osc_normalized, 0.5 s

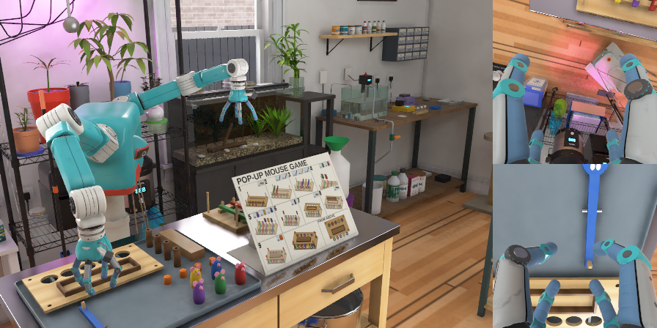R 96 -797 1013, 0 0 -100, -98 21 0, 59, tips 0 -36 123, 36 0 123, 0 36 123, -36 0 123. L 541 95 1227, 0 0 -100, 0 -100 0, 126, tips 0 73 123, 73 0 123, 0 -73 123, -73 0 123. Base. Camera 351 -1855 1625, 11 95 -29, 99 -12 -2

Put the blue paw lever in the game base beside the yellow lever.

[-0.086, -0.137, -0.252, 0.003, 0.017, -0.003, 0.06, 0.000, 0.000, 0.000, 0.000, 0.000, 0.000, 0.000, 0.000, 0.000, 0.000, 0.000, 0.000, 0.000, 0.000, 0.000, 0.000, 0.000, 0.000, -1.00, 0.000, 0.000, 0.000, 0.000, 0.000, 0.000, 0.000, 0.000, 0.000, 0.000, 0.000, 0.000, 0.000, 0.000, 0.000]
